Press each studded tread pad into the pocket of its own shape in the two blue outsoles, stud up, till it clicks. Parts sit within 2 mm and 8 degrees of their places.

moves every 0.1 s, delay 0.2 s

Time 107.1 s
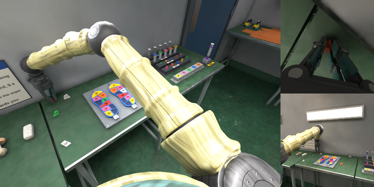C543 R362652397500600500551500586017e469549364

hold
R500498500
R502484499e505491501
R507469498500498500500e513481503
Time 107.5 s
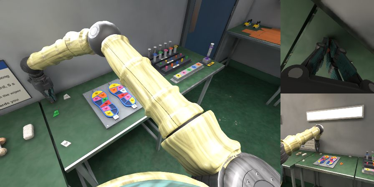C543 R363652397500600500551500586007e469549364

R521467494500488500500
R536476491500476500500
R551486488499465500500e552475520
R561492485499458500500e562480523
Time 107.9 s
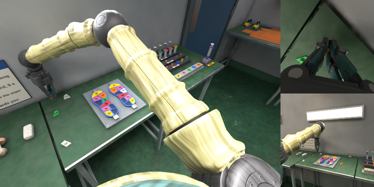C543 R369641395500600501540499592007e475542366

R566496483499455500500e566484522
R566497483499454500500e565488519
R565498483499454499500e564494517
R565499483500454499500e564497514
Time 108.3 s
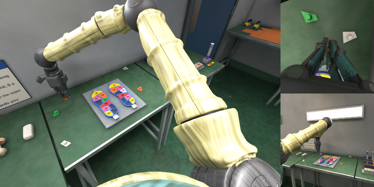C543 R394638389499600501480499598007e499531375

R566501484500454499500e564500511
R566501484499454499500e564502508
R565502483499454499500e564506506
R565503483499454499500e565508503
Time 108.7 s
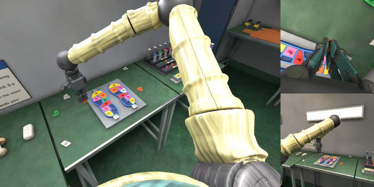C543 R422637382499600501423499564007e527529381

R566504483499454499500e566510500
R563505484499456499500e564512497
R552506486499464499500e552511496
R538506490500474499500e538509496
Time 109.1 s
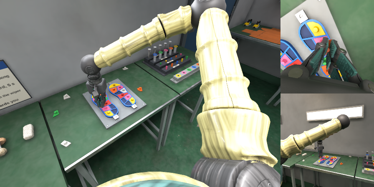C543 R449639374499600500400499502007e556532382

R519504495500486499500
R506502498
hold
R499500500500499500500
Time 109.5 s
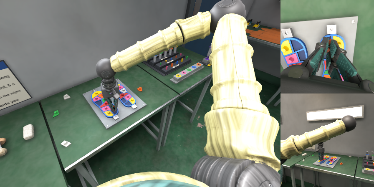C543 R463641371500600500405500470007e573536380

hold
R500500500500500500500
hold
hold
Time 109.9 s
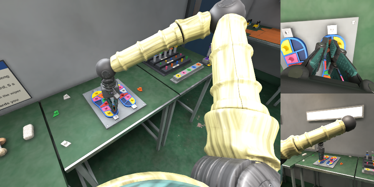C543 R463641371500600500405500469007e573536381

R499508499
R499516499
R499516500500499500500
R499510500500498500500
R500507499500501500500
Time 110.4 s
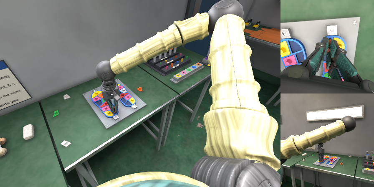C543 R463644371500600500405500469007e571537381

R500507499500504500500
R500513500
R499516500500499500500e497510504
R499517500
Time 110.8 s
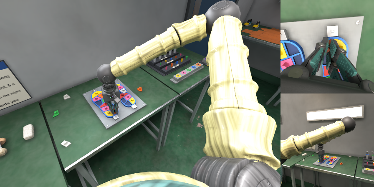C543 R463648371500600500404500470007e570538382

R499516500
R500508500
R500500500
R499499500
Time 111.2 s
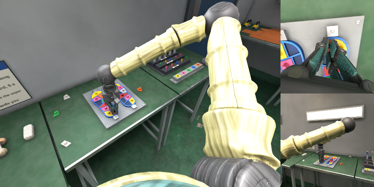C543 R462648371500600501405500470007e569539383

R499498500
hold
hold
R499498500500499500510
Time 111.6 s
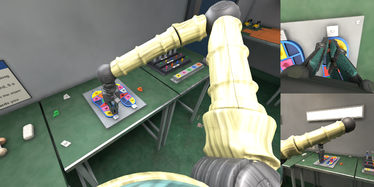C543 R463647371500600500405500470007e570538382

R499498500500499500509
hold
hold
R500494499
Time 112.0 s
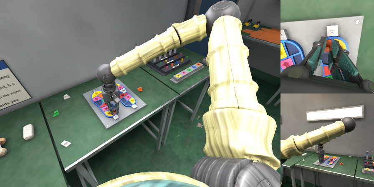C543 R463647371500600500405500470016e570538382

R500483499
R493480493500504500503e498491497
R481485482500511500500e481490500
R467492472500518500506e462488503
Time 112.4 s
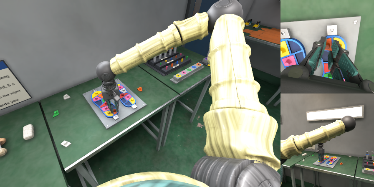C543 R462643371500600500405500470016e571536381

R457495464500523500500e448484502
R453496459500525500503e439484500
R452497458500526500500e437484497
R453499459500527500504e437486494
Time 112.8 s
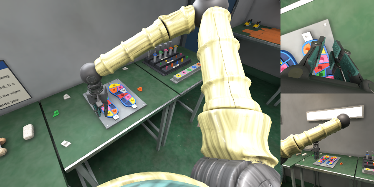C543 R448639358500600500400500498025e557531381

R453501459500527500500e436489491
R452502459500527500503e436491488
R453505459500526500500e437492485
R458506463500523501500e444495484
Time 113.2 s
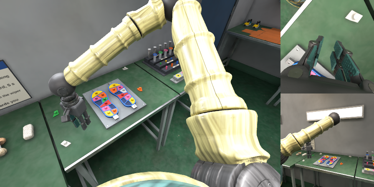C543 R427639340501600500407500537032e529524379

R467506471500519501500e456498486
R480505483500512501500
hold
R499500500
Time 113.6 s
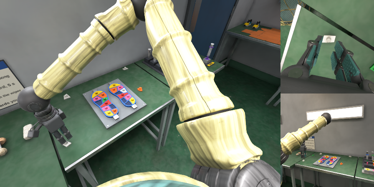C543 R411641326501600500423500564032e505522372

hold
hold
R500511500500500500485
R500522501
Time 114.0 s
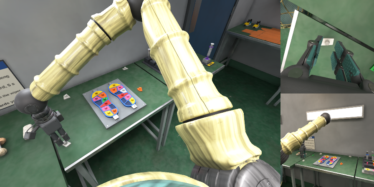C543 R410642325500600500424500565032e502522371

R500525501e492514504
R499519500
R500512499
R500505500500500500483
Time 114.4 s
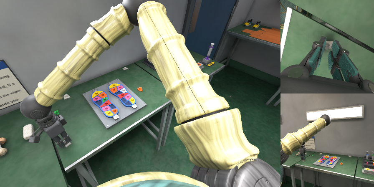C543 R410650325500600500424500565017e499525372

hold
hold
hold
R501499500
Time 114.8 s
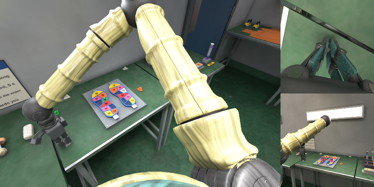C543 R410652326500600500424500565008e498527372

R502485501
R505469504500501500500e518484499
R514467515500504500500e531484503
R524476526500506500500e540489507
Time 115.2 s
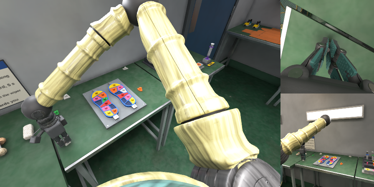C543 R411648326500600500424500565007e499525372

R533485538500509500500e550493510
R540492545500511500500e555496510
R543496548500512499500e557499509
R544498548500513499500e556502507
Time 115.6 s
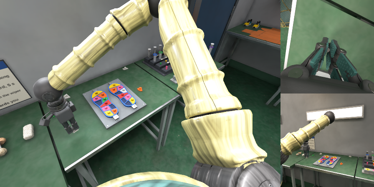C543 R422638338499600500432499573007e516520374

R543500548500513499500e555503505
R543501548500512499500e553507504
R542503547501512499500e551508502
R541505546501512500500e547508500
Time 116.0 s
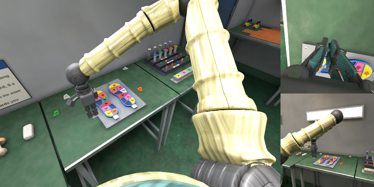C543 R441638359500600499447500585007e541521378

R534506538501510500500e537507499
R525506527501507499500e524506499
R512504514
hold
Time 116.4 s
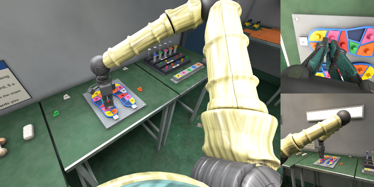C543 R456640377499600500461500592007e561525378

R499499500
R499499499500500500500
R500501500
R499509500500502500500
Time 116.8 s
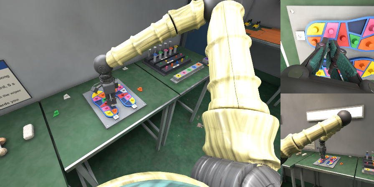C543 R459641379500600500462500593007e564526378

R498516500500503500500
R498515500500501500500
R499510500500499500500
R501507499500501500500
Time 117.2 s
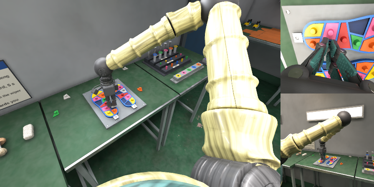C543 R458645379500600500464500593007e562527379

R501508499500504500500
R500514499e497508504
R499518500499499500500
R499517500
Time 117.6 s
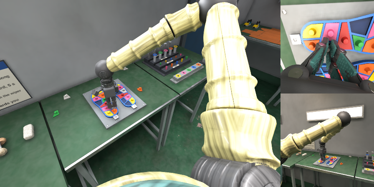C543 R458647380500600501467499594007e561527380

R499515500
R499508500
R499500500
R499498500
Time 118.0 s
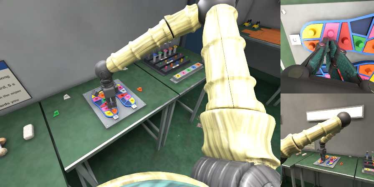C543 R458648380500600500466500594007e561529381

hold
hold
R499498499500499500510
R499498499500499500509
hold
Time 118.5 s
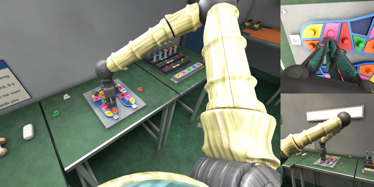C543 R458647379500600500466500594007e561528380

hold
R500494500
R500483500e507496497
R491479502500504500503
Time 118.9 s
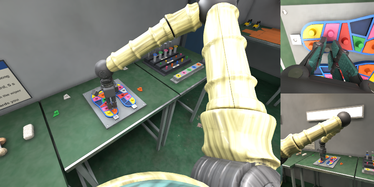C543 R458647379500600500465500594016e561528380

R476486507500512500500
R458493513500520500504e460494502
R446496517500527500500e448495502
R442496518500530500500e442497501
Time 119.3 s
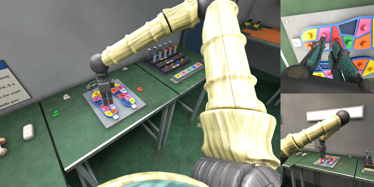C543 R451640382500600500477500597022e558525379

R441496518500531500500e441500499
R440498518501531500505e441503497
R439500519501531500500e441505495
R440501519501531500500e441508493
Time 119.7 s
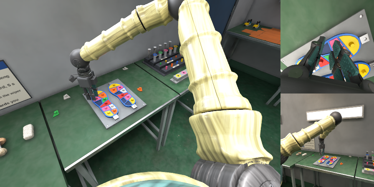C543 R427638389500600499521501598025e535524379

R440502519501531500500e442510491
R440503519501531501505e441514489
R440505519501531501500e442518488
R447506517501528501500e448519487
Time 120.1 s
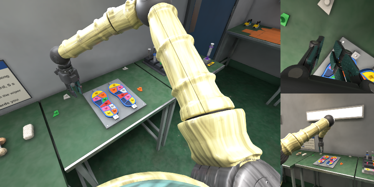C543 R401639398501600499562500578030e509527376

R459506513501521501500e460517489
R475504508501513501500e475513493
R490501504501506500500
R499501501
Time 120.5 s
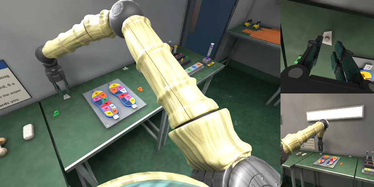C543 R381641404500600499586500551032e488535371

hold
R500500500500500501500
R500506501500500501485
R502518501
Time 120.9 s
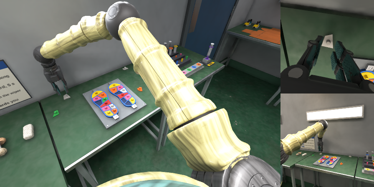C543 R380641404500600500587500549032e484537370

R503524501
R501522500
R500515500
R500509499
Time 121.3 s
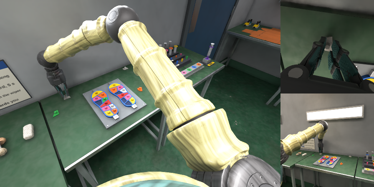C543 R381649405500600500587500549017e484539371

R500503500500500500483
hold
hold
hold
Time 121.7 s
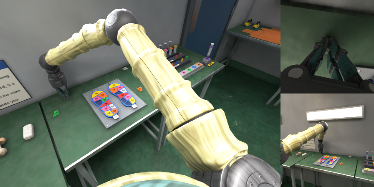C543 R380652405500600500587500549009e483542371

R501492499e504496501
R502476499e508487500
R508467498500493500500e514481501
R515471495500479500500e522483504
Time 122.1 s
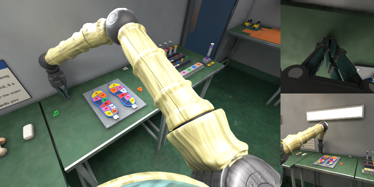C543 R381650405500600500587500549007e484541371

R522481493500466500500e529489509
R528491492500456500500e534494512
R531494491500451500500e536498514
R533496489500449500500e538500514
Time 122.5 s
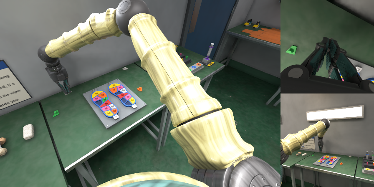C543 R388639402500600500564500577007e493534373

R532497489499449500500e537502513
R532499490499448500500e537504512
R532500491499448500500e536506511
R532500490500449500500e536506509
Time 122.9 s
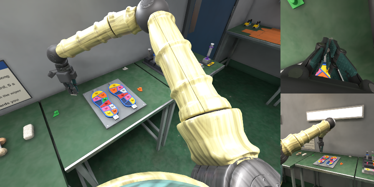C543 R402638398500600500493500600007e509534379

R532500490500449500500e536506508
R531500490500449500500e535509508
R532502490499449500500e535509507
R532503490499449500500e534508505
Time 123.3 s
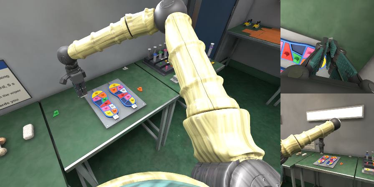C543 R415638394500600501426499567007e525536383

R532503490500449500500e533509504
R532503490500448500500e533511504
R528504491500454500500e529510503
R521504493499464500500e522506501
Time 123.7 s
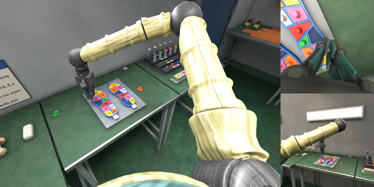C543 R429639390500600501400500498007e540539385

R513504495499478499500e513506501
R505502498500490499500e505504501
Re501500500
hold
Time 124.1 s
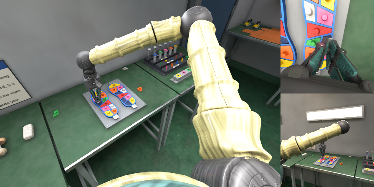C543 R437641387500600500411500454007e550543386

hold
R500508500
R499517500
R499517500500499500500
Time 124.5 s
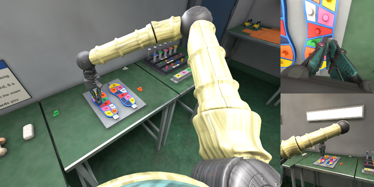C543 R437641387500600500412500453007e550543386

R499510500500498501500
R500506499500501501500
R500507499500504500500
R499511500
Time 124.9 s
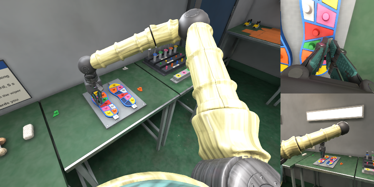C543 R437647387500600500412500452007e549545387

R499517500500499500500
R499518500e498511503
R499516500
R500508500
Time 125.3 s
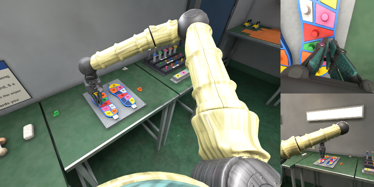C543 R437648388499600501411500454007e548545388

R499500500
R499498500
hold
hold
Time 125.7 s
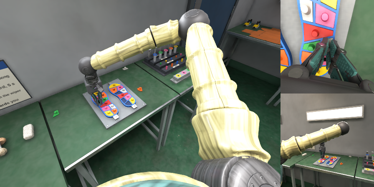C543 R437647387500600500411500454007e549545387

R499498500500499500510
R499498500500499500509
hold
hold
R500494499
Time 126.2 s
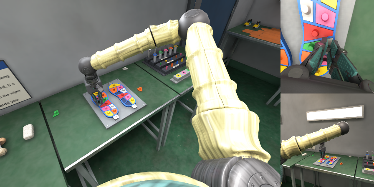C543 R437647387500600500411500453017e549545387

R500483499e504495498
R490479496500507500504e494492498
R473485491500519500500e475490498
R455492487500531499508e454489497
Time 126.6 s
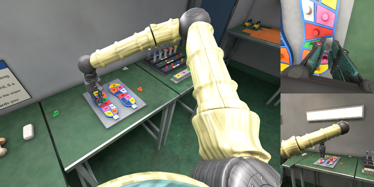C543 R437644387500600500412500453016e550544386

R442495484500541499500e441491495
R436496481500546499503e434490491
R435498480500547500500e432491487
R434501481500547500504e433494484
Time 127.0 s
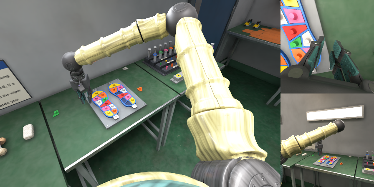C543 R420639382500600500400500494024e532539385

R433504481501547500500e433499481
R441507483501542500500
R455507486501533501500
R473504492501521501500
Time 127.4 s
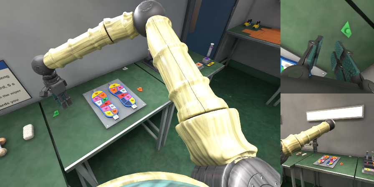C543 R392639374501600500420501559031e503537378

R488502497500509501500
R498501501500502501503
R501500501
hold
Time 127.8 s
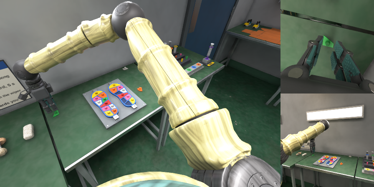C543 R379641370501600500444500583031e489537373

hold
hold
hold
hold
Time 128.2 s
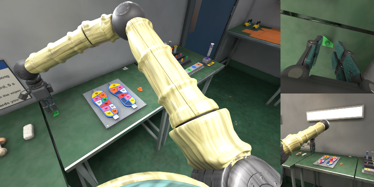C543 R379641370500600500444500583034e489537373

hold
R500500500
R501500500
hold
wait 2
